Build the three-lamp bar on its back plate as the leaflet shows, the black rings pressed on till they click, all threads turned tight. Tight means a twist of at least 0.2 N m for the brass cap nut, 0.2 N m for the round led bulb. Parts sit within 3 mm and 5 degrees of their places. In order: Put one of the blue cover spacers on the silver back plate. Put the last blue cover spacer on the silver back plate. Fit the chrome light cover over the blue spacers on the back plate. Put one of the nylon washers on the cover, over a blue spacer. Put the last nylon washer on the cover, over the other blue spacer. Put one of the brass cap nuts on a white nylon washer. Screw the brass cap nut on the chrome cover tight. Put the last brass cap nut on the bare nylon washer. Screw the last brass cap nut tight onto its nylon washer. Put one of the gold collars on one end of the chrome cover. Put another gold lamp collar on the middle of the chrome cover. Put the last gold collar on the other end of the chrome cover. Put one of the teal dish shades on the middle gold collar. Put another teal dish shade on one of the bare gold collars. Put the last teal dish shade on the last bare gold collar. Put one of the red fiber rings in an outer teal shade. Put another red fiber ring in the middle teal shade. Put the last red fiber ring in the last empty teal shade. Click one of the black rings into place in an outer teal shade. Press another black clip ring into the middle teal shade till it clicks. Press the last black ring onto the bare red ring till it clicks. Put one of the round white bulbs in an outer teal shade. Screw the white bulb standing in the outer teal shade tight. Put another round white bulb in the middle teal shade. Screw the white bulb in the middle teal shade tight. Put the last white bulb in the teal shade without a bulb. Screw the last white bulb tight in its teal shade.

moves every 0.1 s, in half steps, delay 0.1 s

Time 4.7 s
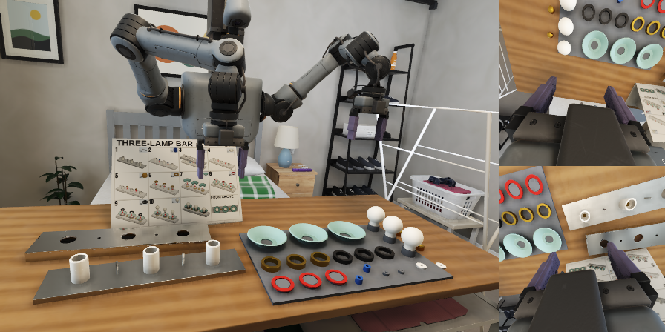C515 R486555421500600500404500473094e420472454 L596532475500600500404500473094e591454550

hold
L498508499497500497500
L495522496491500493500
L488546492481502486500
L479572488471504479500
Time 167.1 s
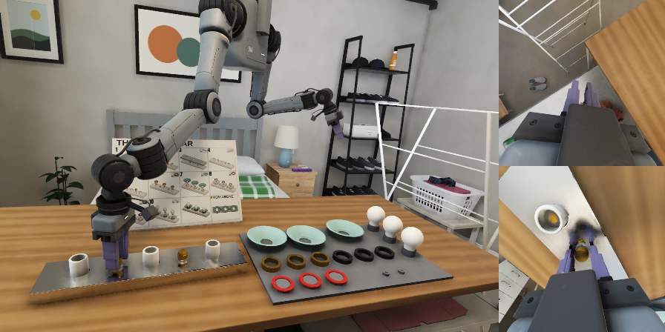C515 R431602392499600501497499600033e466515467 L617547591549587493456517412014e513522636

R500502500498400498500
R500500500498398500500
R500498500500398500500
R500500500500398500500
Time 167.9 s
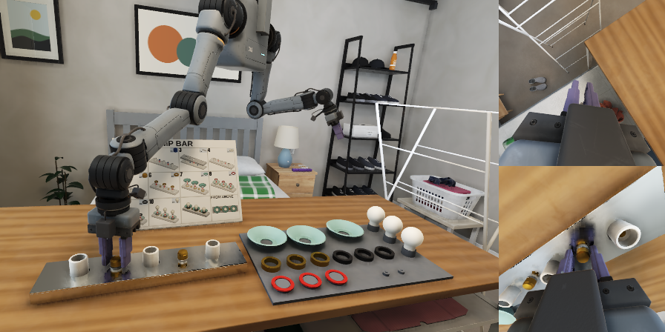C515 R431602392500600500400500497033e454517474 L617547591549587493456517412014e513522636

R500500498500398498500
R498500500500422498500
R500500500500464498500
hold
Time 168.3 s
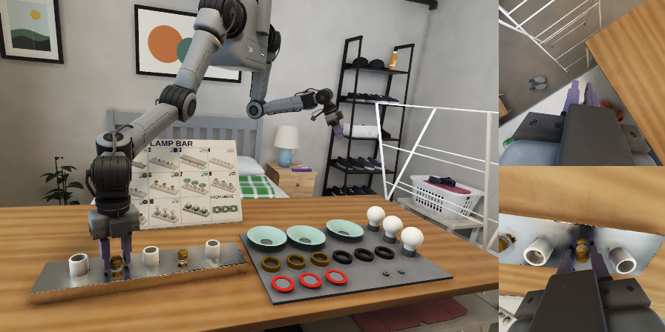C515 R430603392500600500422500437033e446514472 L617547591549587493456517412014e513523636

R502500500
hold
R500500500500502500489
hold
R500500500
hold
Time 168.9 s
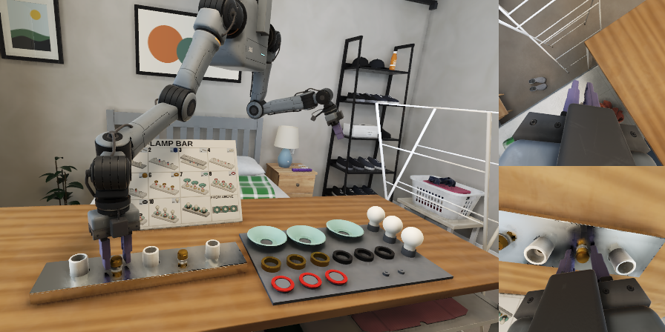C515 R431602392500600500422500437033e446514472 L617547591549587493456517412014e513522636

R500500502500500500496
hold
R500500500500522500500
R500500500500564500500
R500500500500594500500
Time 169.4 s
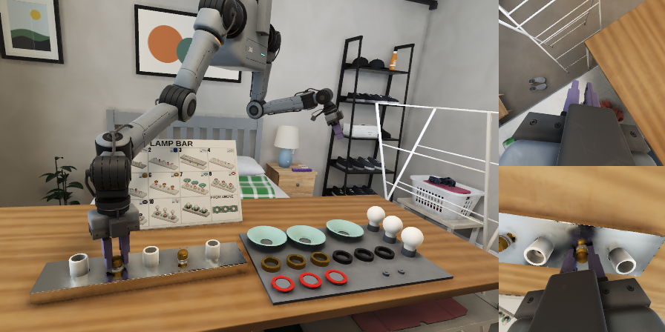C515 R431602392500600500421500439024e446514472 L617547591549587493456517412014e513522636

R502500500500604500500
R502500500500606500500
R502500502500606500500
R502500500500604500500
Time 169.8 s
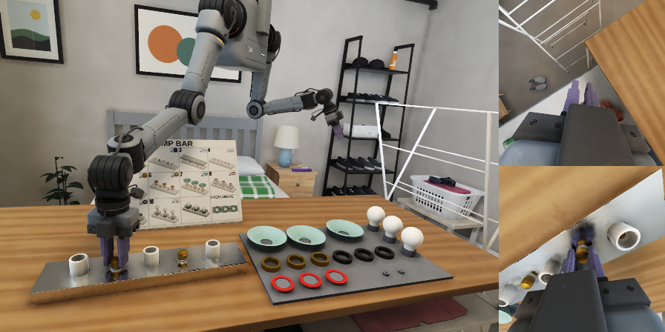C515 R430602392500600500401500514024e454517474 L617547591549587493456517412014e513522636

R502500500500604498500
R504500500500604498500
R504500500500604500500
R504500500500604500500
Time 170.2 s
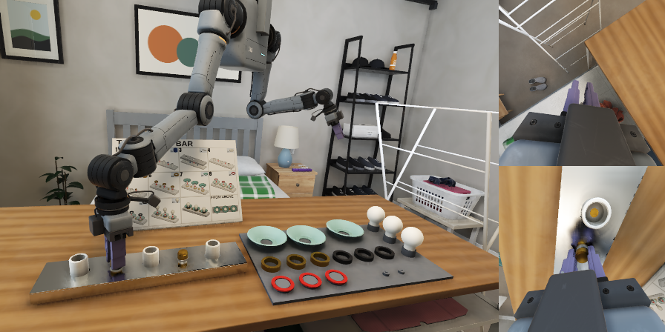C515 R430602392500600500432500574024e460517472 L617547591549587493456517412014e513522636

R504500500500606500500
R504500500498606500500
R504500498498604498500
R504500498500604498500
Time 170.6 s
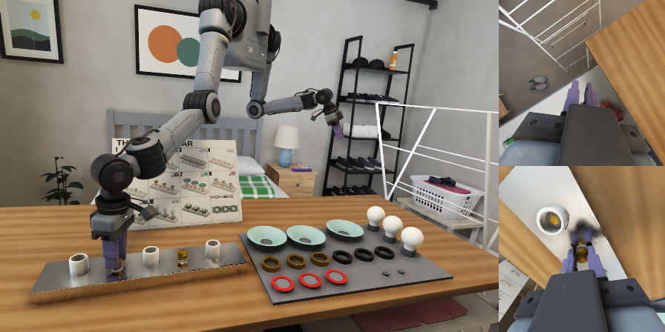C515 R430602392499600500515500599024e466516467 L617547591549587493456517412014e513522636

R504500498500604500500
R504500498498604500500
R502500498498604500500
R502500496500606500500
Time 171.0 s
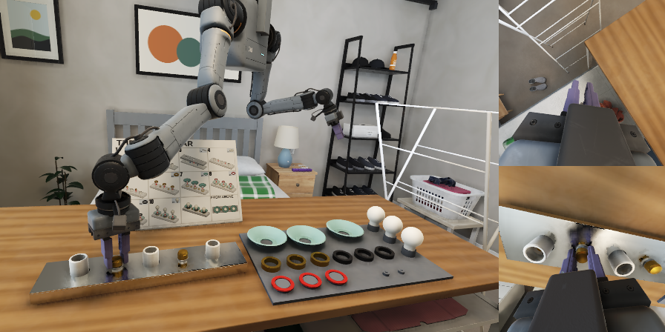C515 R430603393499600500581500559024e471511459 L617547591549587493456517412014e513522636

R502500496500606500500e506472464
R502500496498604500500
R502500496498604500500
R502500496498604500500
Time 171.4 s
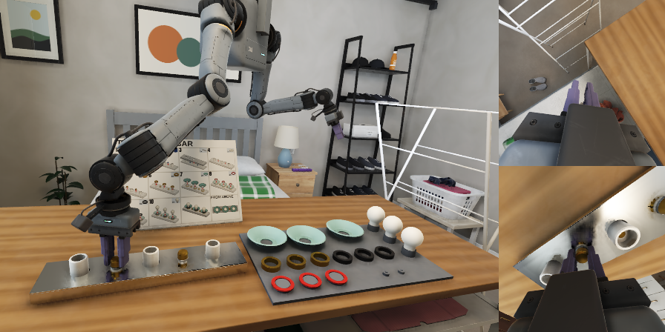C515 R430603393499600500599501483024e472505451 L617547591549587493456517412014e513522636

R500500498500604500500
R500500498500604500500
R500500498498604500500
R500500498498604500500
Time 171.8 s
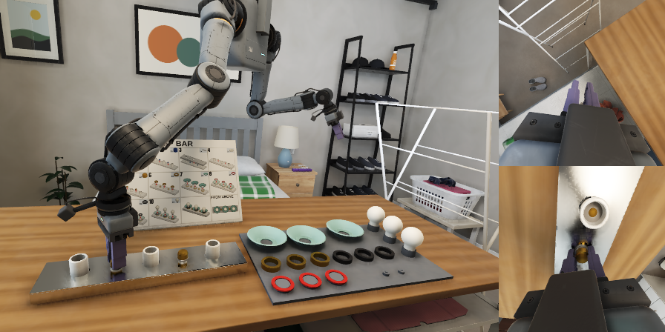C515 R431603392500600501557501418024e472499444 L617547591549587493456517412014e513522636

R500500498500604500500
R500500498500580500500
R500500498500538500500
hold
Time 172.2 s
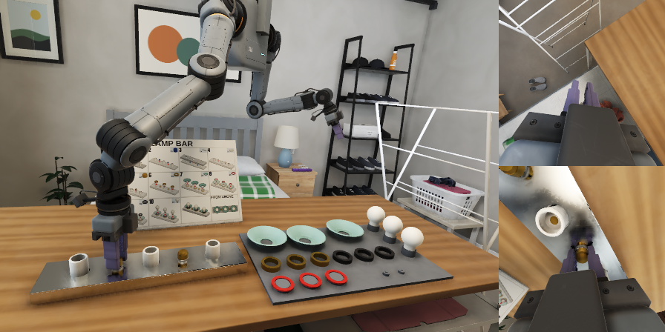C515 R431603392500600500489500401024e472494440 L617547591549587493456517412014e513522636

hold
R500500500500500500510
R500500500500500500509
hold
hold
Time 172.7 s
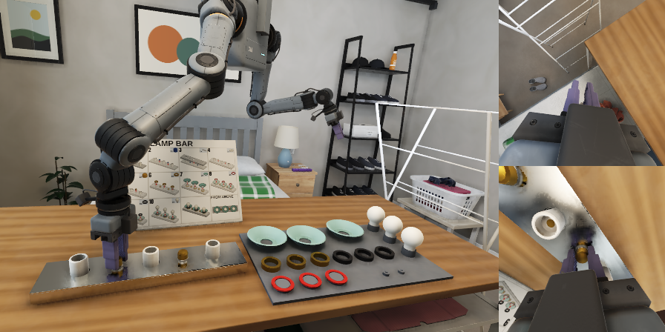C515 R431603392500600500485500401024e471493439 L617547591549587493456517412014e513522636

R500500500500492500500
R500498500500456500500
R500500500500418500500
R500500500500402498500e503528525
